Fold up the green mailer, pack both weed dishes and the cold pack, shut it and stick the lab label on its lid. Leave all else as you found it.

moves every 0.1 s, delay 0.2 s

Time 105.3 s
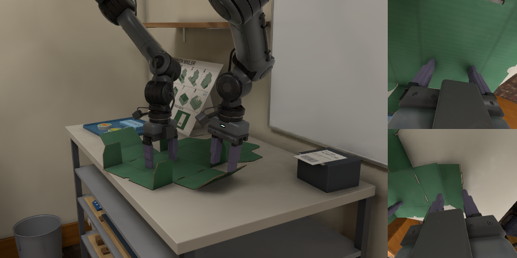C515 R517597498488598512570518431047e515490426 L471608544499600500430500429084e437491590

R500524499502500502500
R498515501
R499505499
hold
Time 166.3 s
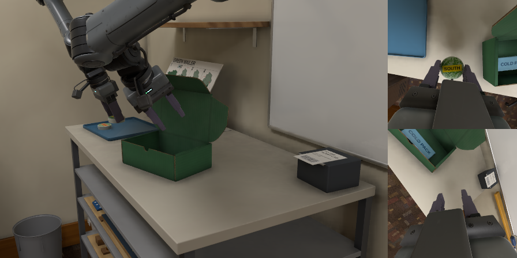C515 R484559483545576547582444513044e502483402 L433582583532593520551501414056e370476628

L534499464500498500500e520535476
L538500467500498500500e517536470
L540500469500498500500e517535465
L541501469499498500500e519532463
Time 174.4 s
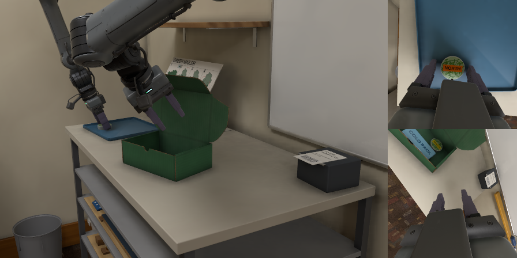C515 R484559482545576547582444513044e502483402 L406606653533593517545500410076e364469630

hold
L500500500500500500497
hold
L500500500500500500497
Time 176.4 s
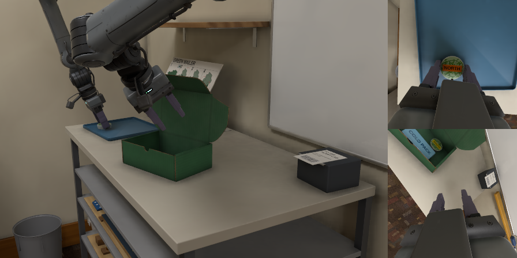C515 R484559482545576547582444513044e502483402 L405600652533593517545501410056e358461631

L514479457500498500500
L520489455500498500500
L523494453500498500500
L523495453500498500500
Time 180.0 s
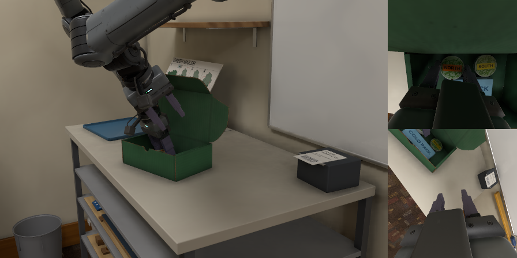C515 R484559482545576547582444513044e502483402 L474605557529593523559501419056e404505597

L501504501
hold
hold
hold
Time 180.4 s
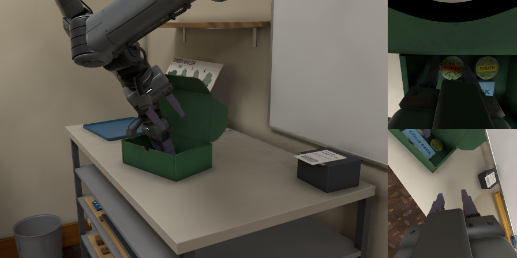C515 R483559483544576547582444513044e502483402 L475607557529593523560501420056e405506596

hold
L500502500500500500500
hold
hold
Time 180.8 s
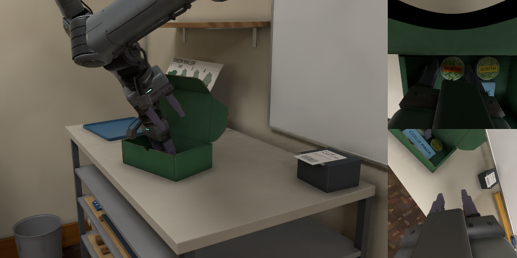C515 R484560483545576547582444513044e502483402 L475607557529593523560501420065e405506596

L494480494
L488458489501501501500
L486449487505504504500
L487451489509507508497
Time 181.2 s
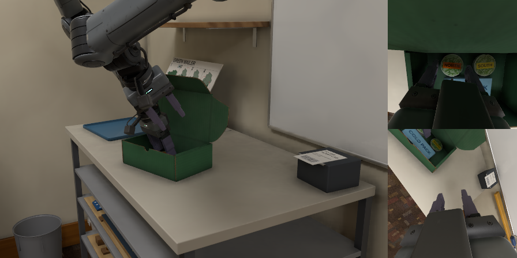C515 R484559482545576547582444513044e502483402 L473601555529593522559501420066e403506598

L484457496511508510500
L478465508512509511500
L471470519512510511500
L467472525512510511493e466506490
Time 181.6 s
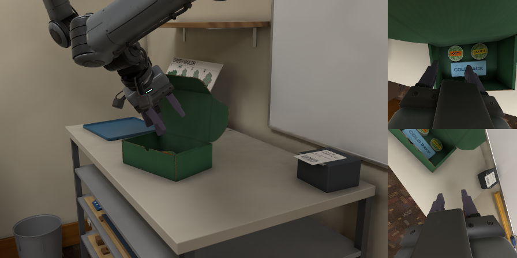C515 R484559482545576547582444513044e502483402 L466581552522592532550517415065e394509595

L464473528513510512500e466503493
R502500502499499500500 L464474528513510512495e468499497
R508498510499496503500 L467475528513509512500
R515496519498492506500 L473476526512510510500
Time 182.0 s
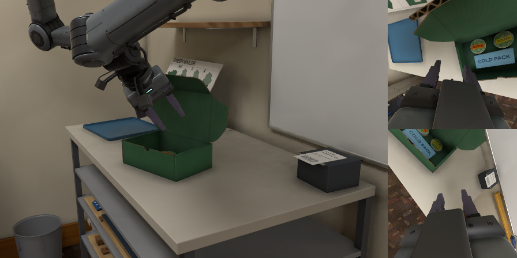C515 R484560483544577547582445513044e502483402 L452570563512588545531540414051e379511592

R520495522498490507500 L485481520506512506500
R519495523498490508500 L494486516500514503500
R518495523497489508500 L500490512495515500500
R519495522497489508500 L504492510491515498497
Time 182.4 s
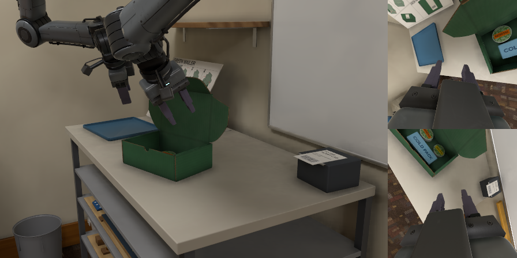C515 R490558491532581549584452524044e510473402 L443560573511584553511552416051e368508594

R519495521497490508500 L506494509490515497500
R519496521497490508500 L507494508489516497500
R520496521497490508500 L509494508489516497500
R520496521496489508500 L510495507489516497500
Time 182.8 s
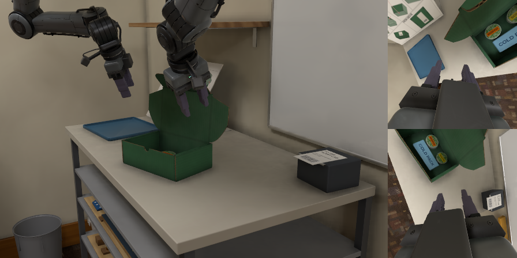C515 R500556502513586550584463540044e520459403 L445557578526590535489539409048e357500602

R520495521496489508500 L512494507490516496500e487504486
R519495522497490508500 L511494507490516497500e498501498
R519495523497490508500 L511494509490516497500e503495510
R519495522497490507500 L510495508490515497497e503491515
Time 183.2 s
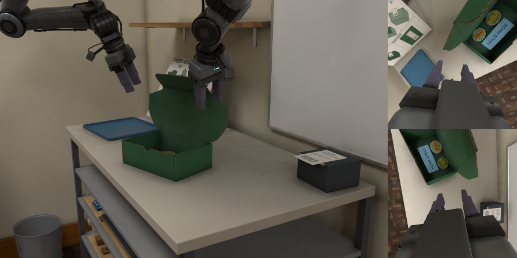C515 R507554509498588547581474553044e525458409 L449555580535592516471527408048e351500598

R518496521497490507500e515500529 L510495508490515497500
R519496522497490508500 L511495507489516497500
R519496523497490508500 L512494507489516497500
R517496521498490507500 L510495507490515498500e511493516
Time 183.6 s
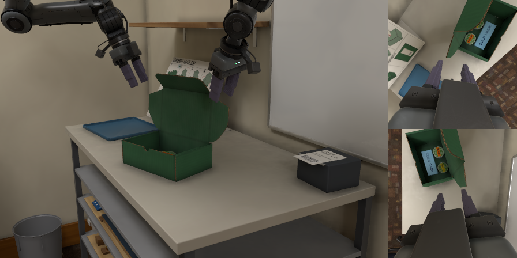C515 R516552519481589542574485566044e531459420 L454552584540591493450515414048e352497603

R511497513499494504500 L506497504494509498500e507494512
L502499501
R499501498499500500500
hold
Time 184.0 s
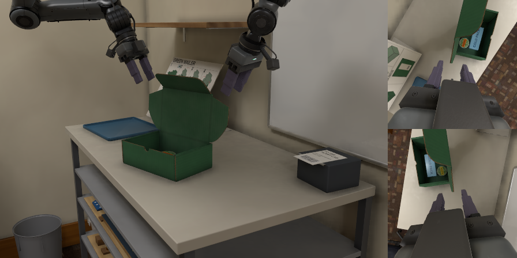C515 R522550526469588537567493574044e536460433 L457551586540588475436507423045e356494609

hold
hold
hold
R494515506 L507515497500502501500
R489530513500501500500 L514530493500504501500
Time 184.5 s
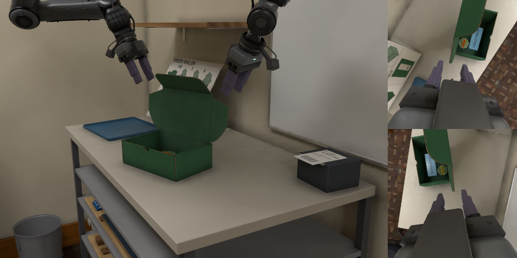C515 R522550526469588536567493574044e536460433 L457551586540588475437507423045e356494609

R487536515 L517535491500504500500
R488532513 L515532492501504500500
R491519505501501499500 L507519493
R494506497500501500460 L498506493500501500460
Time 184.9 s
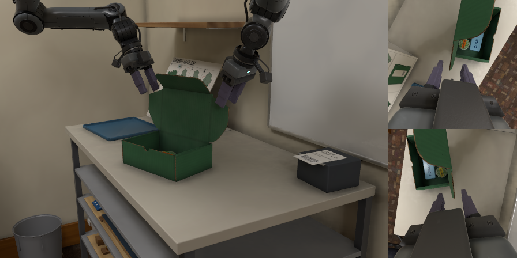C515 R518561531469588536568494573044e535466439 L462561583538588473433507426045e361499606

R495500494500501500460 L494501494500500500460
R495500495500500500460 L495500496500500500460
R496500495 L496499496
R496500496 L496499496
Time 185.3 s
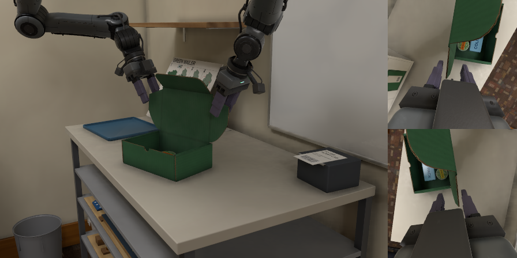C515 R515566531470588537569493572044e534469440 L463566580538589473431507428045e362501604

R497500497500500500472 L497500497500499500464
hold
hold
hold
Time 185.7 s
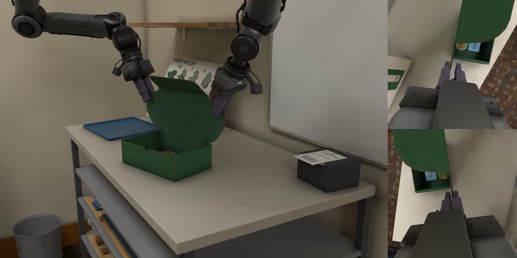C515 R513566529470588537568493573005e534469438 L461566579538589473432507427008e361501603

hold
hold
hold
hold
hold
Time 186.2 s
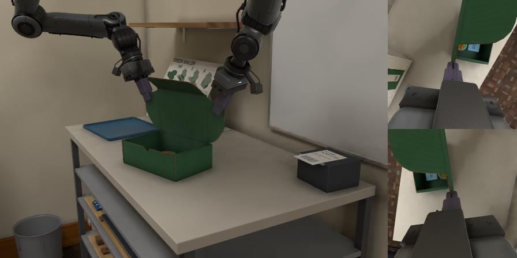C515 R513565529470588537568493573002e534469438 L461566579538589473432507427002e361501603

hold
R497501498501508500500 L499501497500492498500
R494502496502516500500e494501480 L497501494501484497500
R492502493503519500500e493500478 L495502491501482497500
R492502494503519500500 L497502492500482497500
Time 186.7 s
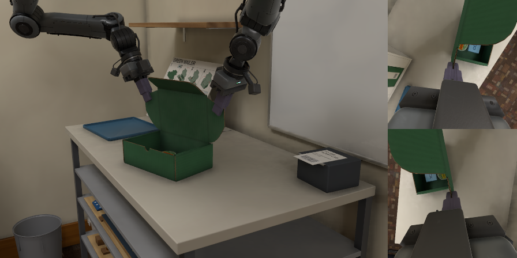C515 R513566529473588540574492567002e533469436 L461566578540588476438507422002e359501602

R492502495502519501500 L498502492500481497500
R492502495502519501500 L498502491500480497500
R492502496502519501500 L499502491500481497500
R492502498502519502500 L499502491500482497500
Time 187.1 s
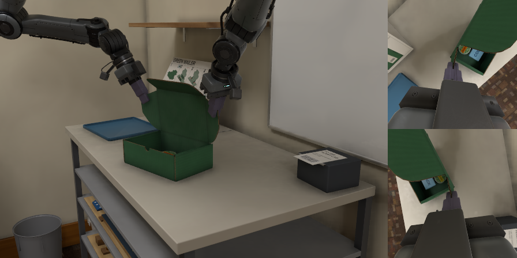C515 R510566526487586550590489542002e530470427 L459566575549587489463510408002e349501594

R492502499502518502500 L499501491500482497500
R491502499503518502500 L499501492500481496500
R491502499503519502500 L500501492500481496500
R491502500503519502500 L500501492499482497500
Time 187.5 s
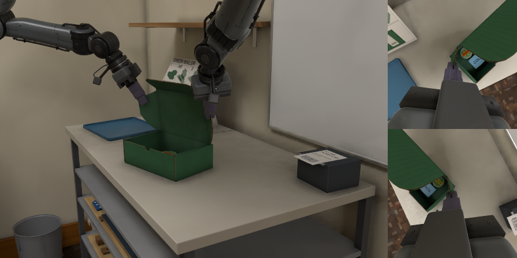C515 R507566525501584555598489515002e526472421 L458567572554584504490511401002e341502584

R492502501503518502500 L501501492499482496500
R492502501503518502500 L502501492500481496500
R491502501503518502500e491515503 L502501492500481496500
R491502501503518502500e491516505 L501501492500482496500
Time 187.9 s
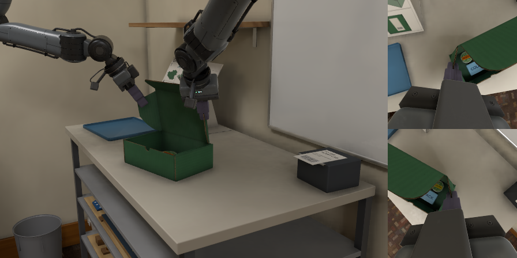C515 R504567524516581556599490486002e521477419 L458568569554582518519509402002e340505573

R492502502504518502500 L501502493500483496500
R492502502504518502500 L502502492500482495500
R492502502505518502500 L502502492500482494500
R492503502506518501500 L502502492500482494500
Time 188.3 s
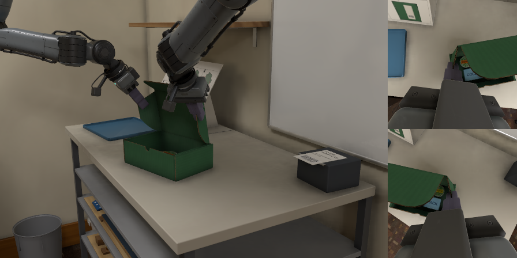C515 R500568525532578554589494455002e515487421 L458568565551579535549506413002e347511554

R491503502506518501500 L502503493501483494500
R491503501506517501500 L502503493501483493500
R491505500508514499500e478523516 L499505493504486491500
R490508497511511496500 L497508491507490489500
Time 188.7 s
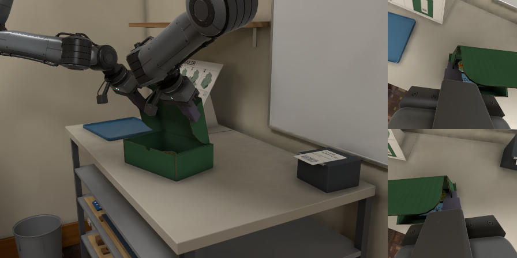C515 R497569525545574550576498435002e508496426 L459569562547575546569502427002e352512543

R490510494513507493500e468519500 L494510491511494488500
R490512492513504490500e463516491 L493512491512497487500
R491513491513501489500e462513488 L492513492514500487500
R492514492513499488500e462510490 L492514493515501488500
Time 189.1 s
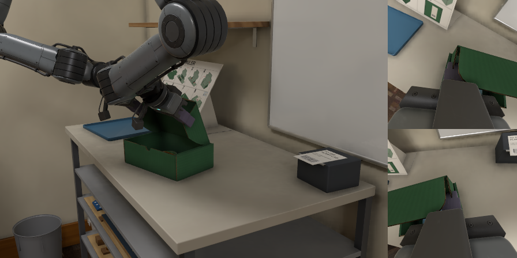C515 R494572524559560554566504425002e496506430 L457573559552561561578497437002e353512536

R493515492513499487500e461510494 L493515494515501488500
R494515493513498487500e459511500 L494515495515501488500
R495516494513498487500e457511506 L495515497515501488500e527502478
R496515494511498488500e458511513 L496515497514501489500e534501474
